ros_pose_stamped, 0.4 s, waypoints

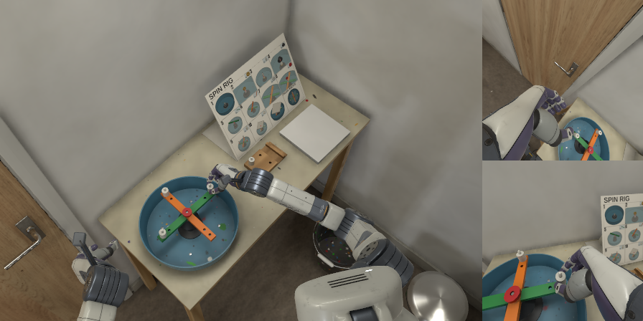R 636 -213 154, 31 51 -80, 86 -50 2, 8, tips 15 31 124, 15 61 125, 7 45 62, -10 44 56, -23 42 51. L 589 174 443, 38 -67 -64, -56 -72 42, 40, tips 15 -19 124, 21 -74 125, 4 -75 125, -12 -75 122, -28 -77 109. Camera 88 241 1470, 35 -39 -85, -74 -67 0
right_pose: {position: {x: 0.6359, y: -0.2134, z: 0.1538}, orientation: {x: -0.822, y: -0.474, z: -0.276, w: 0.150}}
right_gripper: {position: 0.0076}
right_thumb: {thumb_x: 0.0145, thumb_y: 0.0306, thumb_z: 0.1238}
right_index: {index_x: 0.0154, index_y: 0.0610, index_z: 0.1252}
right_middle: {middle_x: 0.0066, middle_y: 0.0453, middle_z: 0.0623}
right_ring: {ring_x: -0.0105, ring_y: 0.0435, ring_z: 0.0558}
right_little: {little_x: -0.0226, little_y: 0.0425, little_z: 0.0508}
left_pose: {position: {x: 0.5894, y: 0.1741, z: 0.4431}, orientation: {x: 0.879, y: -0.214, z: 0.291, w: 0.310}}
left_gripper: {position: 0.0403}
left_thumb: {thumb_x: 0.0148, thumb_y: -0.0190, thumb_z: 0.1243}
left_index: {index_x: 0.0213, index_y: -0.0741, index_z: 0.1252}
left_middle: {middle_x: 0.0041, middle_y: -0.0746, middle_z: 0.1249}
left_ring: {ring_x: -0.0123, ring_y: -0.0746, ring_z: 0.1217}
left_little: {little_x: -0.0276, little_y: -0.0766, little_z: 0.1095}

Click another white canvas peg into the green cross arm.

right_pose: {position: {x: 0.6374, y: -0.2120, z: 0.1458}, orientation: {x: -0.823, y: -0.473, z: -0.275, w: 0.154}}
right_gripper: {position: 0.0000}
right_thumb: {thumb_x: 0.0160, thumb_y: 0.0472, thumb_z: 0.1186}
right_index: {index_x: 0.0184, index_y: 0.0434, index_z: 0.1186}
right_middle: {middle_x: 0.0065, middle_y: 0.0452, middle_z: 0.0620}
right_ring: {ring_x: -0.0101, ring_y: 0.0436, ring_z: 0.0553}
right_little: {little_x: -0.0214, little_y: 0.0417, little_z: 0.0506}
left_pose: {position: {x: 0.5885, y: 0.1749, z: 0.4428}, orientation: {x: 0.879, y: -0.214, z: 0.291, w: 0.310}}
left_gripper: {position: 0.0402}
left_thumb: {thumb_x: 0.0149, thumb_y: -0.0191, thumb_z: 0.1243}
left_index: {index_x: 0.0212, index_y: -0.0735, index_z: 0.1251}
left_little: {little_x: -0.0275, little_y: -0.0767, little_z: 0.1095}
